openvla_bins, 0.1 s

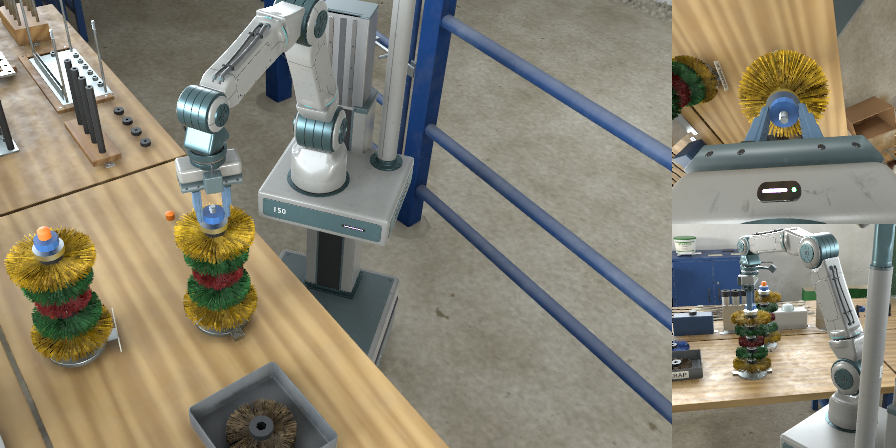R -232 -23 1322, -4 76 65, 94 -19 28, 40. Base. Camera 1944, 5 -76 -65

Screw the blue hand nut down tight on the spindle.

128 128 128 125 162 157 70 128 128 128
